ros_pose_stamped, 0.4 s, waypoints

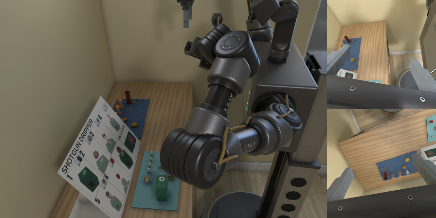R 395 -233 506, 0 0 -100, 0 100 0, 110. L 295 130 501, 17 -82 -55, -94 3 -34, 110. Base. Camera 260 897 854, 19 -79 -58, -98 -20 -4
right_pose: {position: {x: 0.3951, y: -0.2327, z: 0.5062}, orientation: {x: 0.000, y: -1.000, z: 0.000, w: 0.001}}
right_gripper: {position: 0.1100}
left_pose: {position: {x: 0.2954, y: 0.1301, z: 0.5011}, orientation: {x: 0.553, y: -0.683, z: 0.423, w: 0.218}}
left_gripper: {position: 0.1100}
base: {forward: 0.0000, left: 0.0000, turn_left: 0.000}

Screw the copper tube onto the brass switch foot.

right_pose: {position: {x: 0.3934, y: -0.2327, z: 0.5070}, orientation: {x: 0.000, y: -1.000, z: 0.000, w: 0.000}}
left_pose: {position: {x: 0.2937, y: 0.1291, z: 0.5012}, orientation: {x: 0.553, y: -0.684, z: 0.424, w: 0.217}}
base: {forward: 0.0238, left: 0.0016, turn_left: 0.140}
